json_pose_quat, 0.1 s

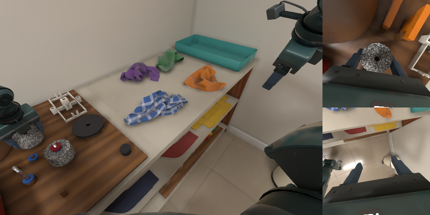R 293 -486 1124, 30 -32 -90, 28 -87 40, 84. L 624 228 890, 22 13 -97, 52 -85 1, 74. Base. Camera 105 -38 1328, 67 -34 -66, -46 -89 0
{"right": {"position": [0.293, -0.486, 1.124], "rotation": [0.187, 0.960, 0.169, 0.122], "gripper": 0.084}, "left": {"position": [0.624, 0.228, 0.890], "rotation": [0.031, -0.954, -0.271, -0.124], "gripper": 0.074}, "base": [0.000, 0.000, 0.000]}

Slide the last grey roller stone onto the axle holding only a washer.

{"right": {"position": [0.293, -0.486, 1.125]}, "left": {"position": [0.595, 0.226, 0.927], "rotation": [0.042, -0.937, -0.327, -0.115], "gripper": 0.064}}
